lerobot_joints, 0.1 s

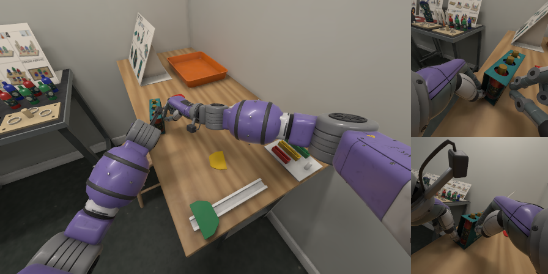R joints 93 31 -85 83 5 -9 85, 647 42 878, 30 58 -75, 74 35 57, 0, tips 15 42 123, 18 54 125, 6 44 68, -10 41 60. L joints 58 11 -33 93 -13 -79 103, 639 107 815, 49 -33 -80, -53 -85 3, 0, tips 17 -37 124, 17 -51 126, 6 -44 63, -10 -43 56. Torso joints 388. Base. Head -11 48. Camera 176 -16 1266, 66 -13 -74, -20 -98 0
{"right_j1.pos": 93.1, "right_j2.pos": 30.7, "right_j3.pos": -84.8, "right_j4.pos": 82.7, "right_j5.pos": 4.9, "right_j6.pos": -9.3, "right_j7.pos": 85.3, "right_grip.pos": 0, "right_thumb_x.pos": 14.8, "right_thumb_y.pos": 42.0, "right_thumb_z.pos": 123.4, "right_index_x.pos": 17.6, "right_index_y.pos": 53.6, "right_index_z.pos": 125.3, "right_middle_x.pos": 6.2, "right_middle_y.pos": 44.1, "right_middle_z.pos": 67.9, "right_ring_x.pos": -10.0, "right_ring_y.pos": 41.2, "right_ring_z.pos": 60.3, "left_j1.pos": 57.9, "left_j2.pos": 11.4, "left_j3.pos": -32.6, "left_j4.pos": 92.8, "left_j5.pos": -12.8, "left_j6.pos": -79.3, "left_j7.pos": 102.7, "left_grip.pos": 0, "left_thumb_x.pos": 17.5, "left_thumb_y.pos": -37.0, "left_thumb_z.pos": 124.4, "left_index_x.pos": 17.5, "left_index_y.pos": -51.3, "left_index_z.pos": 125.6, "left_middle_x.pos": 6.3, "left_middle_y.pos": -44.4, "left_middle_z.pos": 63.1, "left_ring_x.pos": -10.1, "left_ring_y.pos": -43.5, "left_ring_z.pos": 55.6, "t1.pos": 388.3, "forward.pos": 0.0, "left.pos": 0.0, "turn_left.pos": 0.0, "pan.pos": -11.5, "tilt.pos": 48.1}

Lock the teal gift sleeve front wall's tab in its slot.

{"right_j1.pos": 93.8, "right_j2.pos": 33.3, "right_j3.pos": -85.2, "right_j4.pos": 84.8, "right_j5.pos": 5.7, "right_j6.pos": -8.9, "right_j7.pos": 85.3, "right_grip.pos": 0, "right_thumb_x.pos": 14.8, "right_thumb_y.pos": 38.0, "right_thumb_z.pos": 123.0, "right_index_x.pos": 17.1, "right_index_y.pos": 56.6, "right_index_z.pos": 125.8, "right_middle_x.pos": 6.2, "right_middle_y.pos": 43.6, "right_middle_z.pos": 69.9, "right_ring_x.pos": -10.0, "right_ring_y.pos": 40.8, "right_ring_z.pos": 62.3, "left_j1.pos": 57.9, "left_j2.pos": 11.3, "left_j3.pos": -32.6, "left_j4.pos": 92.4, "left_j5.pos": -12.5, "left_j6.pos": -79.2, "left_j7.pos": 102.5, "left_grip.pos": 0, "left_thumb_x.pos": 15.9, "left_thumb_y.pos": -40.5, "left_thumb_z.pos": 123.4, "left_index_x.pos": 17.0, "left_index_y.pos": -48.8, "left_index_z.pos": 125.1, "left_middle_x.pos": 6.3, "left_middle_y.pos": -44.4, "left_middle_z.pos": 63.0, "left_ring_x.pos": -10.1, "left_ring_y.pos": -43.5, "left_ring_z.pos": 55.6, "t1.pos": 388.2, "forward.pos": 0.0, "left.pos": 0.2, "turn_left.pos": 0.0, "pan.pos": -11.4, "tilt.pos": 48.1}
